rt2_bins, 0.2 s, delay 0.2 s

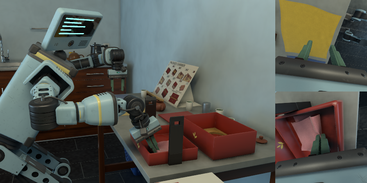R 485 -584 29, 44 0 -90, -90 0 -44, 3. L 470 42 142, 0 1 -100, -100 0 0, 50. Base. Camera 141 -1481 479, 28 93 -22, 96 -29 1

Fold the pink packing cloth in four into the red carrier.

0 128 128 128 128 128 128 214 128 128 128 128 128 128 138 128 128 128
